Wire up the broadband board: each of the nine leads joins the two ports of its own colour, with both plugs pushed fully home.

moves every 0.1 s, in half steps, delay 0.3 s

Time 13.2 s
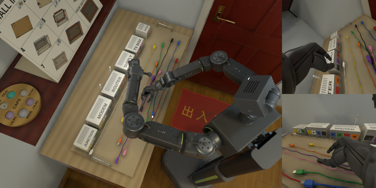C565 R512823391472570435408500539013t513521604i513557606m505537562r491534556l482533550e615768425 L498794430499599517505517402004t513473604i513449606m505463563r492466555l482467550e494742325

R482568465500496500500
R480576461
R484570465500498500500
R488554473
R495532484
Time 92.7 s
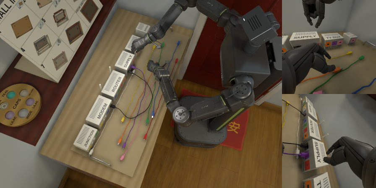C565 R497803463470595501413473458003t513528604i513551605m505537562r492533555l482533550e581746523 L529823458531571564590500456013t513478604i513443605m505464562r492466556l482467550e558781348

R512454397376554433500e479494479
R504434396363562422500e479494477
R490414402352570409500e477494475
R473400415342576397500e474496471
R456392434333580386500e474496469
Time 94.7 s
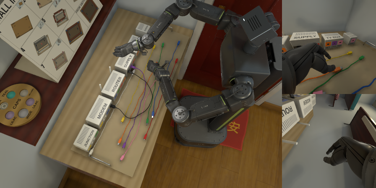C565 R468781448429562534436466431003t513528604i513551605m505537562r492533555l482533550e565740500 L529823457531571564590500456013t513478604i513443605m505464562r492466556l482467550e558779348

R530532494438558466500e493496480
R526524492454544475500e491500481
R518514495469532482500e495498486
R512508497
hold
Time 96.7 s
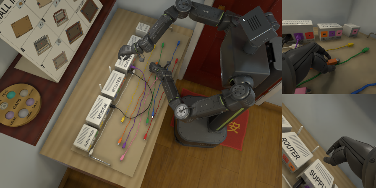C565 R476793446474597503404474510003t513528604i513551605m505537562r492533555l482533550e563739495 L533839464528573563592500460013t513478604i513443605m505464562r492466556l482467550e564792357

Li500504500
Lt500496500i500504500
Lt500497500i500504500
Lt500497500i500504500
Lt500496500i501505500
Lt500499500i500502500
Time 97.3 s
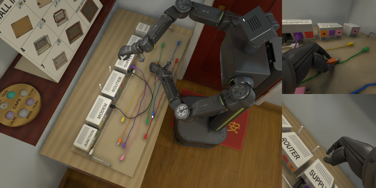C565 R476793446474597503404474510003t513528604i513551605m505537562r492533555l482533550e563739495 L533839464527573563592500460006t513474604i513447605m505464562r492466556l482467550e565792357

Lt500494498i501507498m500500499r500500499
Lt501489497i502512496m500500497r500500497l501500498
Lt501486496i502514495
Lt501487496m500500497
L502496498m500500497r500500498l500500498
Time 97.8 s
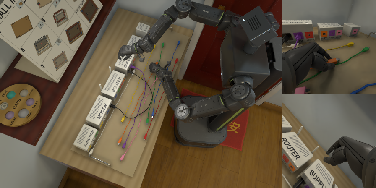C565 R476793446474597503404474510003t513528604i513551605m505537562r492533555l482533550e563739495 L533839464527573563592500460004t513473604i513450606m505463562r492466555l482467550e565792357

L500482492r500500498
L497464486m500500497r500500498l500500498
L495448484502496496500
L495440486504494492500m500500497r500500498l501499498
L497438490507486484500
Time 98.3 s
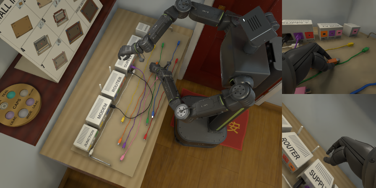C565 R476793446474597503404474510003t513528604i513551605m505537562r492533555l482533550e563739495 L533838464527573563592500460003t513472604i513451605m505463557r492467551l482467546e564791356

L499442490511480475500e497490484
L502442492514476469500m500499498r500499498l500499499e501494486
L502442494514474467500
L502442496514474467500
L500448498512478471500
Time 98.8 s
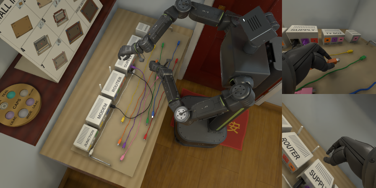C565 R476793446474597503404474510003t513528604i513551605m505537562r492533555l482533550e563739495 L532826461529567568594492468003t513472604i513450605m506463554r492467549l483466544e563789351

L502462498509484481500
Lr499499499l499500499
hold
hold
hold
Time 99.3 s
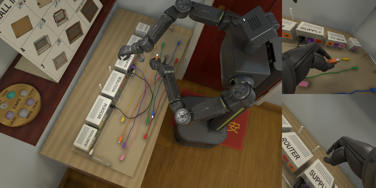C565 R476793446474597503404474510003t513528604i513551605m505537562r492533555l482533550e563739495 L532816461530555578595475482003t512472604i513450605m506462553r492466548l482465543e564789350

hold
hold
L502498502
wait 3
R507502512 L496502504503492490500t502485495i503515494r500499500l501500500
R511504523 L491504511509484479500t503477490i504523489m500500501
R516508535500498500500 L485508515512476471500t503474488i505526487
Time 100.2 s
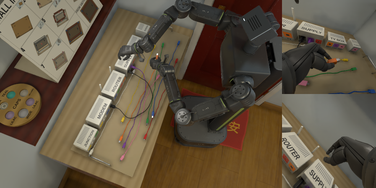C565 R476793446474597503404474510003t513528604i513551605m505537562r492533555l482533550e563739495 L532815461529555578595474483003t512472604i513450605m506462553r491465547l481465543e564789350

R519510545500498498500 L483508517514472467500
R521514551 L483510517516470465500t504475489m500500499
R523516559500498498500 L483510515516472467500t505475489
R526518563500496498500 L489508511511480477500
R526520567e531504552 L494504504505488488500
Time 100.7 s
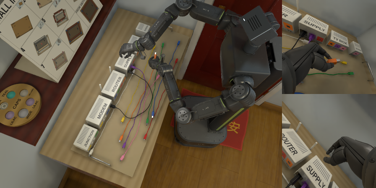C565 R479795453475597502404475509003t513528604i513551605m505537562r492533555l482533550e566740501 L528816464526543587590457494002t511471604i514451605m506462553r491464547l482465543e566793355

R528522570500496498500e531502550 L500500502e498500504
R528522570500496498500 Le496496500
R528524568500496496500
R528526568500496496500
R526530567500496496500
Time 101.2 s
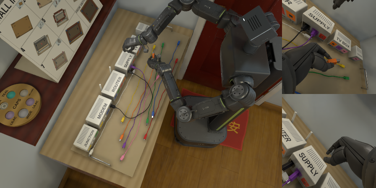C565 R484800467476597501403476506003t513528604i513551605m505537562r492533555l482533550e573741513 L527817466522536591586448500002t511471604i514451605m506462552r491464547l482465543e568795357

R526532567500496496500 L502500500502498498500
R526534565500496496500 L496504504505490490500t506475489
R526536563500494496500 L490508509511482477500
R526540561500494496500 L487510513514474469500
R523544559500494496500e521510521 L485512515516470465500
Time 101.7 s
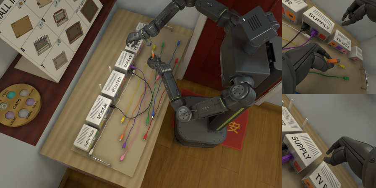C565 R489806481479598500402479503003t513528604i513551605m505537562r492533555l482533550e580743522 L526817466521535591585447501002t512471604i514451605m506462552r491464547l482465543e568796357

R521546551500494496500 L485514513516468465500t503474488
R519546543500494496500 L485514513516470465500
R514544533 L485514511516470465500
R511542523 L487514513518470465500
R509538516 L487516513516468463500e518512533
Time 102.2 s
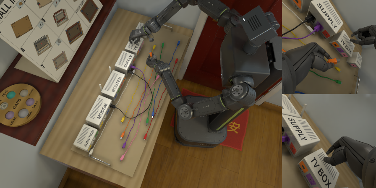C565 R494816493482598499402482499003t513528604i513551605m505537562r492533555l482533550e585746527 L522820470509521597568428510002t511471604i514451605m506462552r491464547l482465543e572800363

R507534510 L487516513516468463500
R506528504 L489516511516468463500
R502530502t499498501 L487520511516470465500
R498528502t499495502 L483522513516470463500
Rt499492503 L481522513516468463500
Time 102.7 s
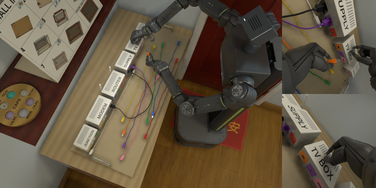C565 R496822496482598499402482498000t514532603i513551605m505537562r492533555l482533550e586749527 L519822473491509599545411512002t511471604i514451605m506462552r491464547l482465543e576803370

R494526502t498491504 L483522513516468463500e507500524
Rt498489504 L485524511516470465500e495492514
Rt498488504 L485522511514472467500e486488509
Rt497486504 L483524509512476471500e484486509
Rt497485504 L479528511509484481500e479482509
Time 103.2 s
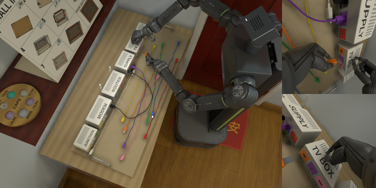C565 R496822496482598498402482498000t514534602i513551605m505537562r492533555l482533550e586749527 L516826475471503596518402508002t511471604i514451605m506462552r491464547l482465543e578804377

Rt497484504 L475534512e475476512
Rt497483504 L478528507
Rt497482504
Rt497482504
Rt497481504
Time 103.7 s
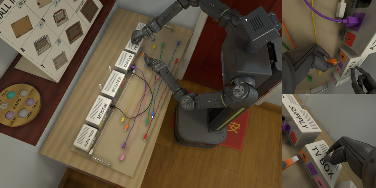C565 R496822496482598498402482498000t513533603i513551605m505537562r492533555l482533550e586749527 L512832477461501592505400503002t511471604i514451605m506462552r491464547l482465543e574800379

Rt497480503 L496502502
Rt497479503
L494504504500502494500
R498528502t497478503 L490504505503504486500e478478501
R498526502 L488504507505506480500e466466502
R498524502t497477503 L484502505507508476500e462460504
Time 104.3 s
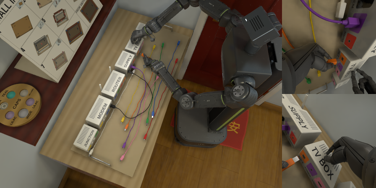C565 R496821496482598498402482498000t513532604i513551605m505537562r492533555l482533550e586749527 L512832477461501592504400503002t511471604i514451605m506462552r491464547l482465543e574800379

R500522502 L484504505507510476500e467462510
Rt497477502 L484502505507510476500e471464516
R502524504 L486502505505508480500e479468517
L490500505e485476515
L492500504502502494500e491482511
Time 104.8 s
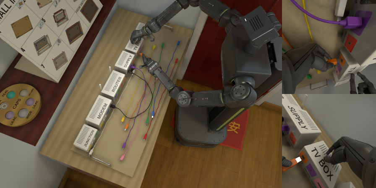C565 R495821496482598499402482498001t513530605i513551605m505537562r492533555l482533550e586749527 L509833478466503594488401499002t511471604i514451605m506462552r491464547l482465543e567793380

Rt496478502 L492500502e492486508
L492500502e492488508
L492500502e495488510
L492500504e495490510
hold
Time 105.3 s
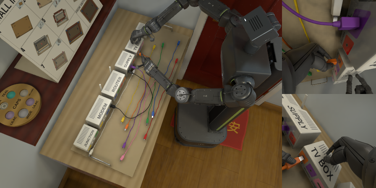C565 R495821496482598499402482498001t513529604i513551605m505537562r492533555l482533550e586749527 L508833479469504595483402498002t510471604i514451605m506462552r491464547l482465543e565789383

hold
hold
Rt496477502
hold
Rt495477502 L498500504500500498500
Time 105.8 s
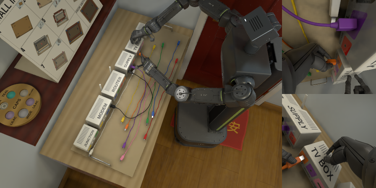C565 R495821496482598499402482498001t513530604i513551605m505537562r492533555l482533550e586749527 L507833479469504595483402498001t508470603i514450606m506462552r491464547l482465543e564788383

L496500504503500490500
L496498504505500480500e497484520
L494500504506500474500
R502524504 L494498504508502471500e496474532
L492500506507502478500
L490498507503502486500
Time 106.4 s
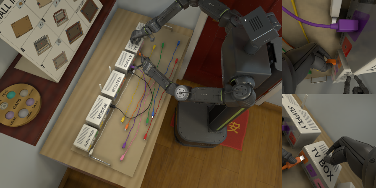C565 R495821496482598499402482498001t513529604i513551605m505537562r492533555l482533550e586749527 L507833479469504595474404496001t508470603i514450606m506462552r491464547l482465543e564786386

R502526504 L488496509499500490500
L486494509498500494500
L487494511496500494500
R502528504 L487494511498500496500e512454567
L491494511498500496500
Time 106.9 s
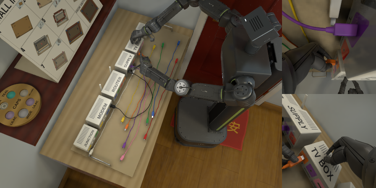C565 R495821496482598499402482498001t513530604i513551605m505537562r492533555l482533550e586749527 L506833479471506596463407494000t506468603i514450606m506462552r491464547l482465543e564782393

Rt496476502
hold
hold
hold
L496500508t508484494i504522491
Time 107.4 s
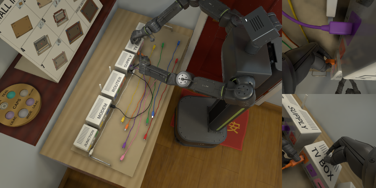C565 R495821496482598499402482498001t513530604i513551605m505537562r492533555l482533550e586749527 L505833480472508596461408496000t505467602i514449606m506462552r491464547l482465543e565776401

L496502508t503494499i501508498
L498502508t500501500i501500500
Rt497475502 L496500508t501501500i501499500e500504492
L498500504502498506500t501502500i500498500e485528449
L516500497504498508500t501499500i500501500e476550401
L531502490507498510500t501502500i500499499e477550387
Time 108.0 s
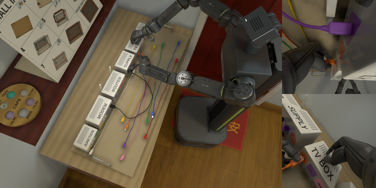C565 R495821496482598499402482498001t513529604i513551605m505537562r492533555l482533550e586749527 L504833480471508595461408496001t504469602i513448606m506462552r491464547l482465543e566776401

L541502488507498510500t500502500i499498499
Rt495477502 L534502492t500503500
Lt500501500i500499500
Lt503502501m500501504r500501502l500500502
Rt495477503 Lt505502502i500501500m500502506r500502506l500501503
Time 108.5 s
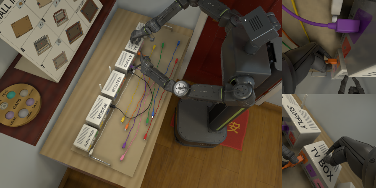C565 R495821496482598499402482498002t513529603i513551605m505537562r492533555l482533550e586749527 L508832479469503595467406493005t505471602i513445605m506462552r491464547l482465543e562784383

Lt506503502m500501507r500502507l500502505
Lt505502501m500501504
Rt495477503 Li500501500m500500502r500500505l500500503
Lt502501500m500500502r500500505l501500501
L496504502r500499505l501500501
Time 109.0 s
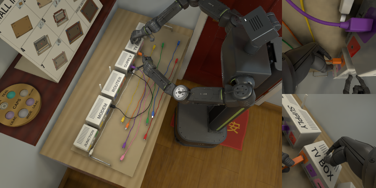C565 R495821496482598498402482498002t513529603i513551605m505537562r492533555l482533550e586749527 L510832479469502595467406492007t510474604i513445605m506464559r491466553l481467547e562784382

Rt495477503 Ll501500501
Lm500499501r501500502l500500501
L498502502r501500502l500500501
Lm500499501r500500499
Lr500499498
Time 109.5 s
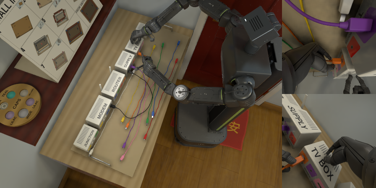C565 R495821496482598498402482498001t513529604i513551605m505537562r492533555l482533550e586749527 L510833479469502595467406492008t512476604i513446606m506464561r491466559l482467549e562784383

Lr500499497
Lr500500497
Rt496477501 L498502500t500495500i500505500
L500504498
L502504496i500506500
Lt500499500i501506500
Lt500501500i501506500
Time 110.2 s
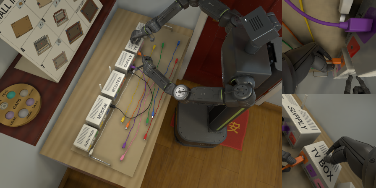C565 R495821496482598499402482498001t513529604i513551605m505537562r492533555l482533550e586749527 L510833479469502595467406492004t512473604i513449606m506463562r492466556l482467550e562784383

Rt495478502 Lt501494499i501507498r500500499
Lt501487497i502512496m500500498r500500498l500500498
L500502502t502482495i503515494m500500497r500500497
L498500502i503515494l501500498
L494494502t504485494i502516493m500500497r500500498l501499498
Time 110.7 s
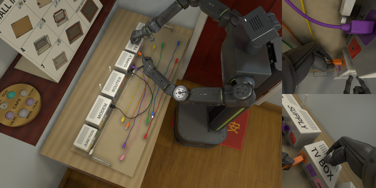C565 R495821496482598499402482498002t513529603i513551605m505537562r492533555l482533550e586749527 L510833478469502595467406492002t512472605i513453606m506463562r492466555l482467550e562785381

Rt495478503 L490492503t504484494i501517492r500500498
L488492503t504483493i501519491m500500497r500500498l500500498
R502528504t495479504 L486494505r500500498l500500498e497488510
R502530504 L486496505m500500497r500500498e495486512
L484496507e497486514
